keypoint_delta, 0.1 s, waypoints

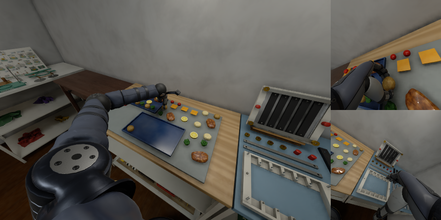R 301 190 30, 0 100 0, 65 0 76, 96, tips 15 -12 123, 21 106 124, 4 106 125, -13 107 122, -28 104 102. L -6 509 665, 0 100 0, -7 0 -100, 36, tips 15 -19 124, 24 -70 125, 7 -70 126, -10 -40 60, -21 -40 55. Base. Camera 559, 0 64 77, 100 0 0

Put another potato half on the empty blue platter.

R500500499 L478472455508501515492501486t500494499i500502500m500503499r500499499l500499498 B500500500
